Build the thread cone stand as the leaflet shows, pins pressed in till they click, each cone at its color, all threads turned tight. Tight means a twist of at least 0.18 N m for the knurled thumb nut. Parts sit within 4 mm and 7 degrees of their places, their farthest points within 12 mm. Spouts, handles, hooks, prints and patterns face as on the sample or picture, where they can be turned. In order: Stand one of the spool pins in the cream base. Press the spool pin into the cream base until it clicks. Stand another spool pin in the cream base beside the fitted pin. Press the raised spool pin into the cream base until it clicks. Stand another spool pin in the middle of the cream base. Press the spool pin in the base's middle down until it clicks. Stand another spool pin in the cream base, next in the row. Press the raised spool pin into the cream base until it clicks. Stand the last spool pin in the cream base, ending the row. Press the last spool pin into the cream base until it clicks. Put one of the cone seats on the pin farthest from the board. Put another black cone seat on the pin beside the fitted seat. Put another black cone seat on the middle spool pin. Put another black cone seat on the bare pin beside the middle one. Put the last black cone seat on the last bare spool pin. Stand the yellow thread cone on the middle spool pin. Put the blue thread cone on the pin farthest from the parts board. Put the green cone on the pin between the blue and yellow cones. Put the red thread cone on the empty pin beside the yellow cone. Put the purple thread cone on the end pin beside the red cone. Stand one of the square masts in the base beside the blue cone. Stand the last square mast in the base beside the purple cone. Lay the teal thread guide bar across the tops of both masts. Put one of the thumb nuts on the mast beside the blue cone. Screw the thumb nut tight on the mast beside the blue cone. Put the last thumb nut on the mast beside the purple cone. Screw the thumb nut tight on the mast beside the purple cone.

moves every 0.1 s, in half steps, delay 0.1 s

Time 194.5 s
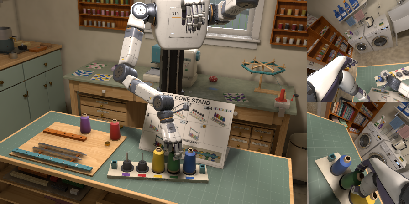C524 R526684532499600500534500406040t515518624i524573625m507572625r490542556l478542551e468626620 L534550554500600500484500599096t515512623i521394624m504394625r487393622l472396602e605526609

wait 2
Rt501509499i500496500m500496499
R500500500t500499500i500499500m500499500
Rt500498500i500502500m500502500
R500498500t500496500i500504500m500504500
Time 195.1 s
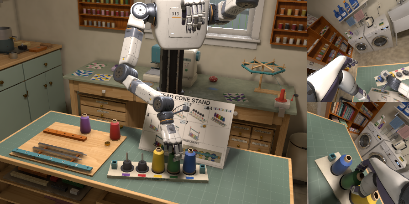C524 R526684532500600500534500406042t515516625i524574626m507573625r490542556l478542551e468626620 L534550554500600500484500599096t515512623i521394624m504394625r487393622l472396602e605526609

R500484500t500492500i500510500m500511500r500499502l500499501
R500466500t500494500i500508500r500497503l500498504
R500444500t500497500m500505500r500499506l500499503
R498428506t500498500i500503500m500503500r500500504l501499506e476488489
